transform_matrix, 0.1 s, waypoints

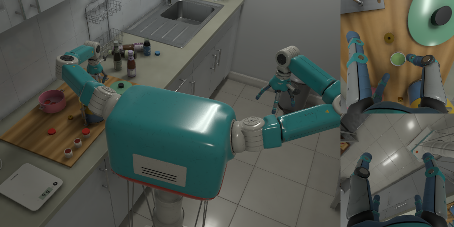R 361 -344 300, 0 -1 -100, 0 100 -1, 126, tips 0 -73 123, 72 0 123, 0 72 123, -72 0 123. L 491 581 83, 0 1 -100, 56 -83 -1, 54, tips 0 34 123, 91 0 113, 0 -34 123, -96 0 109. Base. Camera -817 -242 1167, 72 22 -66, 31 -95 2
right matrix: -1.000 -0.001 0.002 0.361 -0.001 1.000 -0.005 -0.344 -0.002 -0.005 -1.000 0.300; gripper: 0.126; thumb: 0.000 -0.073 0.123; index: 0.072 0.000 0.123; middle: 0.000 0.072 0.123; ring: -0.072 0.000 0.123
left matrix: 0.828 0.560 -0.003 0.491 0.560 -0.828 0.009 0.581 0.003 -0.009 -1.000 0.083; gripper: 0.054; thumb: 0.000 0.034 0.123; index: 0.091 0.000 0.113; middle: 0.000 -0.034 0.123; ring: -0.096 0.000 0.109
base: 0.000 0.000 0.000

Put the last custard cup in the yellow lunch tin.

right matrix: -1.000 0.000 -0.001 0.362 0.000 1.000 0.000 -0.344 0.001 0.000 -1.000 0.299
left matrix: 0.829 0.560 -0.003 0.491 0.560 -0.828 0.009 0.581 0.003 -0.009 -1.000 0.073; index: 0.095 0.000 0.109; middle: 0.000 -0.033 0.123; ring: -0.096 0.000 0.108
base: 0.001 0.000 0.000
